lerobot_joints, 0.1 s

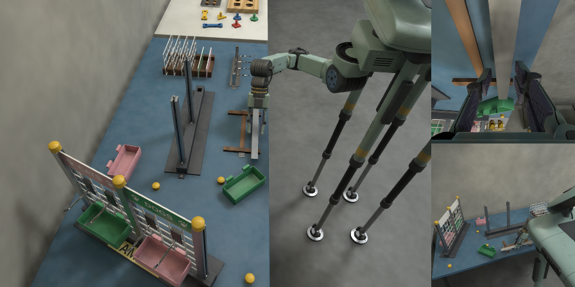R joints 73 68 -82 140 -85 85 155, 536 98 47, -1 50 -86, -100 -1 1, 38. Torso joints 583. Base. Camera 598 973 931, 8 -66 -75, -99 -12 0
{"j1.pos": 72.8, "j2.pos": 67.7, "j3.pos": -81.8, "j4.pos": 139.7, "j5.pos": -85.4, "j6.pos": 85.0, "j7.pos": 155.0, "grip.pos": 31, "t1.pos": 583.5, "forward.pos": 0.0, "left.pos": 0.0, "turn_left.pos": 0.0}

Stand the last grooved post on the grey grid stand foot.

{"j1.pos": 74.0, "j2.pos": 66.7, "j3.pos": -84.6, "j4.pos": 139.9, "j5.pos": -87.8, "j6.pos": 84.2, "j7.pos": 154.0, "grip.pos": 31, "t1.pos": 583.6, "forward.pos": -0.1, "left.pos": 0.1, "turn_left.pos": 0.0}
